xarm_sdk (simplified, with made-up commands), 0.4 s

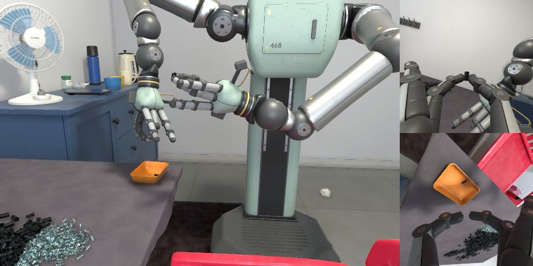R 414 -433 109, 28 -2 -96, 70 69 19, 9, tips 0 -14 129, 23 102 129, 0 12 131, -23 101 130. L 499 -322 283, 17 -92 36, -97 -10 21, 6, tips 0 13 145, 23 -93 137, 0 -11 146, -23 -94 136. Camera 1146 -212 334, -96 -9 -26, -10 100 0
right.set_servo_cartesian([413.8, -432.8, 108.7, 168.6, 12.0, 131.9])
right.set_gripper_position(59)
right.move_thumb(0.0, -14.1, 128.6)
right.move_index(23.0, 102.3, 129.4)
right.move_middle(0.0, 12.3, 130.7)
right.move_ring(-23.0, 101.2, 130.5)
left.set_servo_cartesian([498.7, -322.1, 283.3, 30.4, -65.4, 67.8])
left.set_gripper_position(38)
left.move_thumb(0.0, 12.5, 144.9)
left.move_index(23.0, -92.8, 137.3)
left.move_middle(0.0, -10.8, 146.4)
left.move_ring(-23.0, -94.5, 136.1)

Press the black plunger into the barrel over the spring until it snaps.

right.set_servo_cartesian([411.3, -411.2, 64.2, 175.9, 0.9, 90.3])
right.set_gripper_position(60)
right.move_index(23.0, 102.6, 129.6)
right.move_middle(0.0, 11.6, 130.5)
right.move_ring(-23.0, 103.2, 128.5)
left.set_servo_cartesian([498.5, -321.9, 283.6, 30.2, -65.4, 67.9])
left.set_gripper_position(0)
left.move_thumb(0.0, 9.5, 143.8)
left.move_index(23.0, -95.3, 135.3)
left.move_middle(0.0, -6.6, 145.1)
left.move_ring(-23.0, -94.9, 135.7)
